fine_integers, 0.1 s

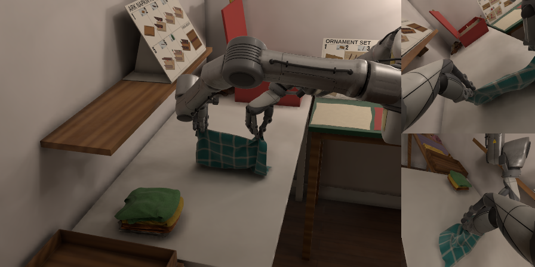R 517 13 183, 5 4 -100, 75 65 6, 0, tips 18 47 134, 27 59 137, 4 51 135, -11 51 132. L 716 34 182, 2 -7 -100, -23 97 -7, 0, tips 18 -45 134, 27 -54 136, 3 -52 134, -11 -50 131. Base. Camera 125 1362 888, 37 -82 -45, -92 -39 -4
51742,1279,18311,12929,28357,938,0,1792,4666,13385,2724,5892,13653,424,5149,13454,-1124,5107,13173,71639,3370,18218,-3557,31121,-1139,0,1760,-4500,13440,2675,-5441,13585,296,-5158,13389,-1140,-5023,13107,0,0,0

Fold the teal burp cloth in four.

51520,3303,16413,14009,27715,917,0,2289,8502,11190,1953,3231,12291,561,4055,12761,-1125,5116,13178,71405,5386,16339,-3358,31158,-1139,0,2360,-8500,11143,1772,-2870,12253,557,-4156,12812,-1136,-5129,13148,-1,1,1
